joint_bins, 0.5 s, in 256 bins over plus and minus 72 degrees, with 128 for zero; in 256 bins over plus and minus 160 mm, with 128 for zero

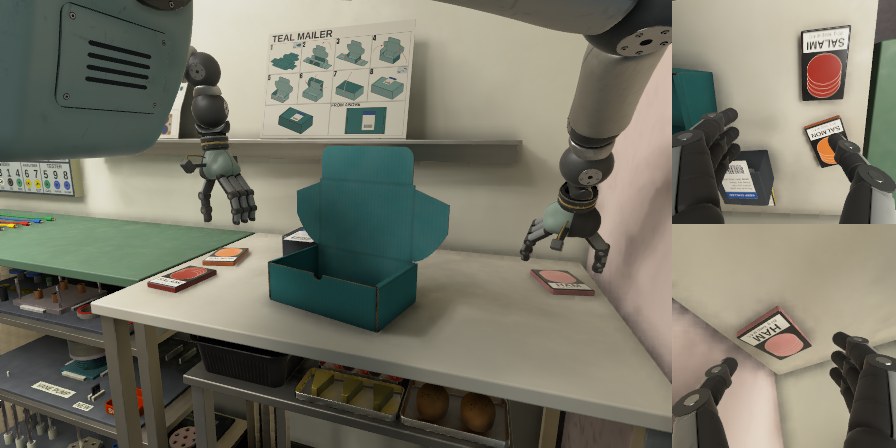R joints 78 63 -100 63 -35 1 20, 687 -575 79, 55 -2 -84, 25 96 14, 109, tips 0 -64 145, 23 62 146, 0 62 147, -23 62 147. L joints 106 29 -120 99 -61 13 57, 536 131 143, -2 -10 -99, 22 97 -11, 103, tips 0 61 145, 23 -60 147, 0 -60 147, -23 -60 147. Torso joints 830. Base. Camera -201 -413 315, 92 34 -21, 35 -94 0

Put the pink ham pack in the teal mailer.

122 116 128 104 137 138 124 220 128 128 128 128 128 128 128 128 128 128 128 128 128 128 128 128 128 128 128 211 128 128 128 128 128 128 128 128 128 128 128 128 127 128 128 128
